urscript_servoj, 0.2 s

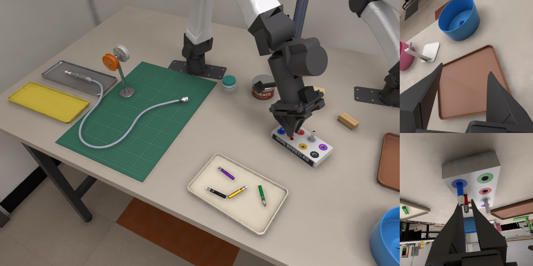R joints 53 14 109 24 88 -3, 309 40 47, 30 46 -83, -83 55 0, 17. L joints -31 -70 164 35 65 116, 284 307 118, 82 -1 -57, -41 -70 -59, 75. Camera 839 13 602, -62 -26 -74, -32 95 -6
servoj([0.9292, 0.2484, 1.8965, 0.4120, 1.5371, -0.0463]) # right
rq_move(198) # right
servoj([-0.5335, -1.2234, 2.8592, 0.6135, 1.1303, 2.0190]) # left
rq_move(0) # left

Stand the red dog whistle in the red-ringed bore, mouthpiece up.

servoj([0.9274, 0.2648, 1.8991, 0.3913, 1.5360, -0.0464]) # right
rq_move(255) # right
